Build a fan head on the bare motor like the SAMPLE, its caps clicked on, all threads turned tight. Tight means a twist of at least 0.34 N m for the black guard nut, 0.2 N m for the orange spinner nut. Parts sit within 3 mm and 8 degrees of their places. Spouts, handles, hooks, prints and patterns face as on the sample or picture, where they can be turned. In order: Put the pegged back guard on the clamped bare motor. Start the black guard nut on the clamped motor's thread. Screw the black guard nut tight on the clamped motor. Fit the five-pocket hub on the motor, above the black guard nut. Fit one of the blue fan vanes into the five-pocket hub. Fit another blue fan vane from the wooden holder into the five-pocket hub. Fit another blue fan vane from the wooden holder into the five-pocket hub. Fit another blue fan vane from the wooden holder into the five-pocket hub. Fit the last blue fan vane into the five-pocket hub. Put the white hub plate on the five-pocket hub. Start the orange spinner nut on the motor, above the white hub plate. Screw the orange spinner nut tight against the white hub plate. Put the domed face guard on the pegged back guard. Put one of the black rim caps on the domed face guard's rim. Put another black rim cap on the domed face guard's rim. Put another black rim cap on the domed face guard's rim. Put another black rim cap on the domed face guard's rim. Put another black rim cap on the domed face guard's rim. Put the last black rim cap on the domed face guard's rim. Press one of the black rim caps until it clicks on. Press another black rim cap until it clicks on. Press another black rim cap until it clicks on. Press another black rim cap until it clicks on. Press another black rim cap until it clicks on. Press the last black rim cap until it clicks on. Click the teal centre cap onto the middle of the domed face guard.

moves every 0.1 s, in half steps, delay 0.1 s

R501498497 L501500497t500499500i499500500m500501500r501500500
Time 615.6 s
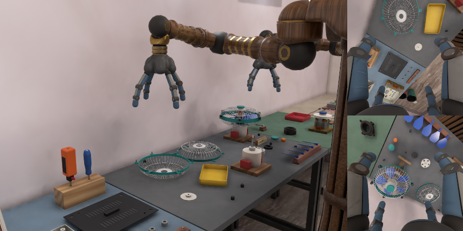C513 R627576738500600500418500442195t500390679i609500679m500609679r391500679e731518734 L484565576500600500582500558195t500610679i610500679m500390679r390500679e552511651

R495498491t500506500i494500500m500494500r506500500 L493500500t500494500i494500500m500506500r506500500
R490498483t500512500i489500500m500489500r511500500 L482498501t500488500i488500500m500512500r512500500
R484498477t500511500i489500500m500489500r511500500 L475498501t500489500i488500500m500512500r512500500
R481498476t500508500i489500500m500489500r511500500 L472500500t500492500i489500500m500511500r511500500
R486498480t500505500i489500500m500489500r511500500 L479500500t500495500i489500500m500511500r511500500
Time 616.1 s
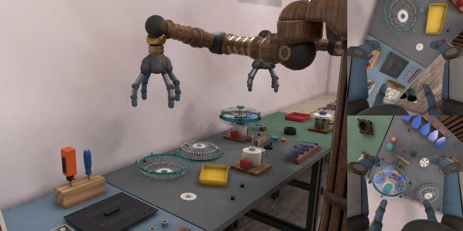C513 R624576734500600500418500442173t500403679i596500679m500596679r404500679e727518735 L479565576500600500582500558172t500596679i595500679m500405679r405500679e549511650

Rt500505500i489500500m500489500r511500500 Lt500495500i489500500m500511500r511500500
Rt500506500i489500500m500489500r511500500 L501498497t500494500i489500500m500511500r511500500
Rt500507500i489500500m500489500r511500500 Lt500492500i489500500m500511500r511500500
Rt500508500i489500500m500489500r511500500 Lt500492500i489500500m500511500r511500500
Rt500508500i489500500m500489500r511500500 Lt500491500i488500500m500512500r512500500
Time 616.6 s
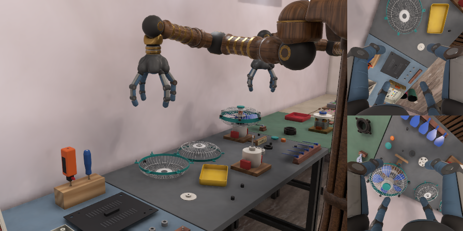C513 R623576733500600500418500442145t500414679i579500679m500579679r421500679e727518735 L478565576500600500582500558144t500586679i578500679m500422679r422500679e549511650

Rt500509500i489500500m500489500r511500500 Lt500491500i488500500m500512500r512500500
R500498496t500509500i489500500m500489500r511500500 L501498495t500491500i488500500m500512500r512500500
Rt500509500i488500500m500488500r512500500 Lt500491500i488500500m500512500r512500500
Rt500509500i488500500m500488500r512500500 Lt500491500i488500500m500512500r512500500
Rt500510500i488500500m500488500r512500500 Lt500489500i488500500m500512500r512500500
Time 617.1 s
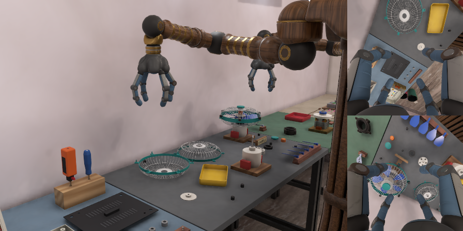C513 R623576732500600500418500442114t500428679i561500679m500561679r439500679e726518735 L478565576500600500582500558111t500571679i560500679m500440679r440500679e548511649

Rt500512500i487500500m500487500r513500500 Lt500488500i487500500m500513500r513500500
Rt500512500i487500500m500487500r513500500 Lt500488500i487500500m500513500r513500500
R501492497t500513500i487500500m500487500r513500500 L501494497t500487500i487500500m500513500r513500500
R501480497t500513499i487500499m500487499r513500499e496480500 L501480497t500487500i487500500m500513500r513500500e502482503
R501462497t500513499i487500499m500487499r513500499e496462500 L501464497t500487500i487500500m500513500r513500500e502462503
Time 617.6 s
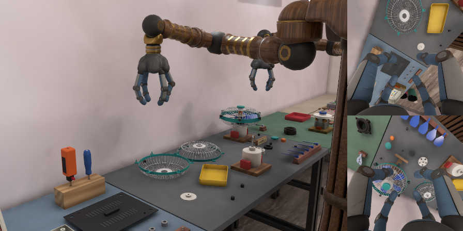C513 R623574732500600500418500442074t500448679i542500679m500542679r458500679e726516735 L478563576500600500582500558072t500551679i541500679m500459679r459500679e548509649

R503450498t500513500i487500500m500487500r513500500e496452500 L502452499t500487500i487500500m500513500r513500500e502454503
R502448496t500512500i488500500m500488500r512500500e494454501 L503448498t500487499i494500499m500506499r506500499e501456502
R501448497t500512500i495500500m500495500r505500500e494454501 L501448497t500487499i493500499m500507499r507500499e501456502
R502454499t500512500i495500500m500495500r505500500e494458501 L501456497t500488500e501458502
R502468499t500501500i497500499m500497499r503500499e495468503 L501470497t500497498i492500497m500508497r508500497e501468502
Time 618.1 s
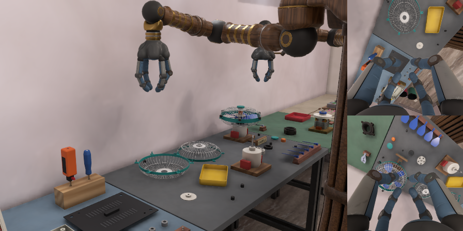C513 R623562732500600500418500442043t500466679i528500679m500528679r472500679e726505735 L478551576500600500582500558041t500532679i528500679m500472679r472500679e548498649

Rt500508496i483500493m500483493r517500493e494484501 L502486499t500499500i498500500m500502500r502500500
Rt500505500i499500500m500499500r501500500 Lt500498499i498500499m500502499r502500499
Rt500509497i491500495m500491495r509500495 Lt500486495i484500492m500516492r516500492
Rt500516492i479500487m500479487r521500487 Lt500500501i501500501m500499501r499500501
R501496497t500498501i504500502m500504502r496500502 Lt500501500i499500500m500501500r501500500
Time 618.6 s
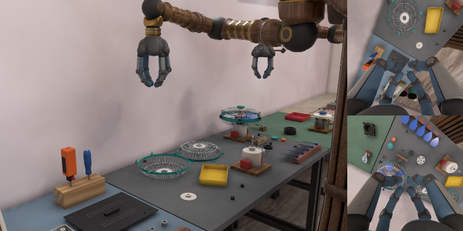C513 R623560733500600500418500442013t500480674i513500672m500513672r487500672e727501735 L478548576500600500582500558018t500521676i516500674m500484674r484500674e549494649

Rt500501500i499500500m500499500r501500500 Lt500493497i490500495m500510495r510500495 B500501500
Rt500492505i515501507m500514507r485501507 Lt500500501i505500502m500495502r495500502 B497507497
Rt500496503 Lt500503503 B492519493
B487532488
L494502485i505500502m500495502r495500502 B482543484
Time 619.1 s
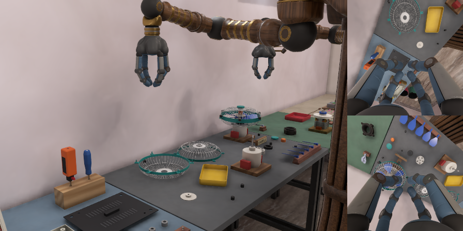C513 R623560728500600499417499444030t500475679i525500678m500524678r475500678e725501727 L474548575500600499583501556029t500525679i524500678m500476678r476500678e545494645

B479551482
B477555480
B477555479
B479552480
B482545483
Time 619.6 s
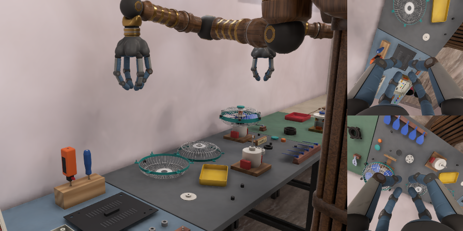C513 R616559705500600500414500450032t500474679i526500678m500525679r474500678e721501703 L458548562500600500586500550032t500526679i525500678m500475678r475500678e536494631

B486535487
B491522492
B496510496
hold
hold
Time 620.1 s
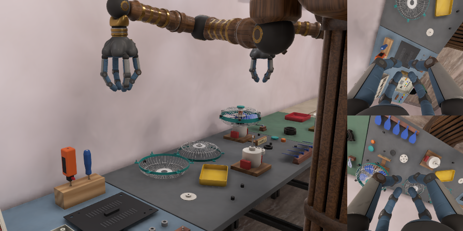C513 R613559695500600500412500453032t500474679i526500678m500525679r474500678e717501685 L449548557501600500588499547032t500526679i525500678m500475678r475500678e530494622

hold
hold
hold
hold
hold
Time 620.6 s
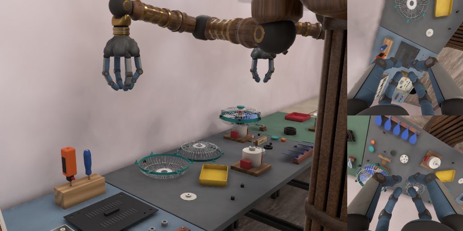C513 R613559695500600500412500453032t500474679i526500678m500525679r474500678e717501686 L450548558500600500588500547032t500526679i525500678m500475678r475500678e529494622

hold
hold
hold
L501500497500502500500
L500504496500506500500
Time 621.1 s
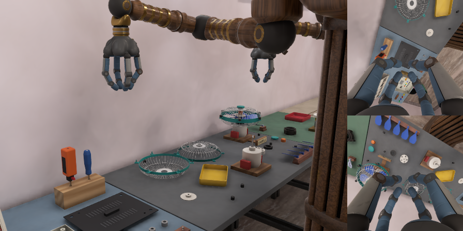C513 R613559696500600500412500453032t500474679i526500678m500525679r474500678e717501685 L450548558500600500588500547032t500526679i525500678m500475678r475500678e529494622

L497510495499510503500e501524502
L495514496498514504500e505532504
L494518497498518504500e504532502
Re495506503 L492520495498524504500e501538502
L491524493496528505500e503548501
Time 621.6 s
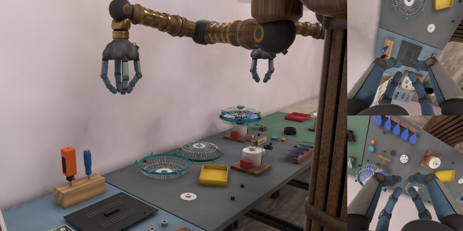C513 R613560695500600500412500453032t500474679i526500678m500525679r474500678e717501685 L448553558497600498595503533032t500526679i525500678m500475678r475500678e529501622

L490526494496530505500e505550501
L490532492494534506500e502560496
L489534490494538506500e505562497
L488536491492542507500e505568492
L487536489491544505500e507572491
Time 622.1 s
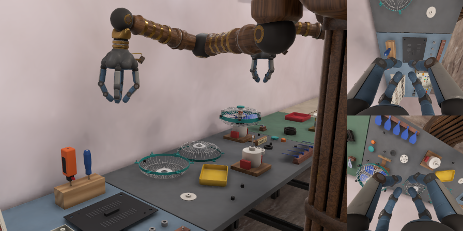C513 R613559695500600500412500453032t500474679i526500678m500525679r474500678e717501685 L445560556492600495600508503032t500526679i525500678m500475678r475500678e530513622

L487538487490548506500e506572487
L487538487490550506500e511574487
L487538487489550504500e511576484
L488540484487552505500e511576480
L488540484487554505500e515576477
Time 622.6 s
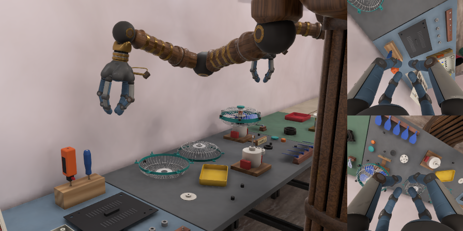C513 R613559695500600500412500453032t500474679i526500678m500525679r474500678e717501685 L441572553483598490587510452032t500526679i525500678m500475678r475500678e532537617

L490538483486554504500e515576475
L492536482485552502500e516574472
L492536482483552503500e517572469
L493534483483552503500e517566469
L493532483484550500500e516564468
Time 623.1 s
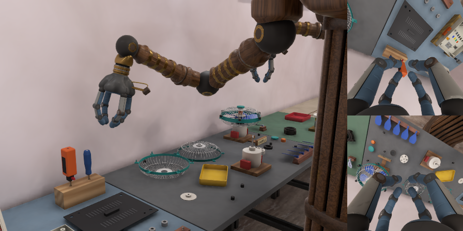C513 R613559695500600500412500453032t500474679i526500678m500525679r474500678e717500685 L438581549475596486556503417032t500526679i525500678m500475678r475500678e535553611

L493530483484548500500
L494528482484546500500
L498526485486544499500
L499524487487540501500
L499520487487536501500
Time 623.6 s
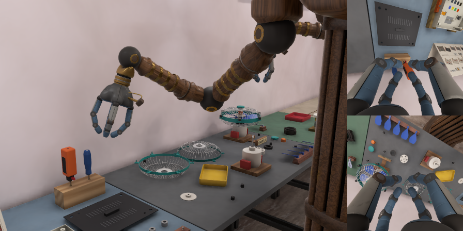C513 R613559695500600500412500453032t500474679i526500678m500525679r474500678e717500685 L436590545468593484512487402032t500526679i525500678m500475678r475500678e539571600

L499518487488532500500
L498516489490528499500
L499512491492524498500
L500508493493518500500
L500508493496514500500
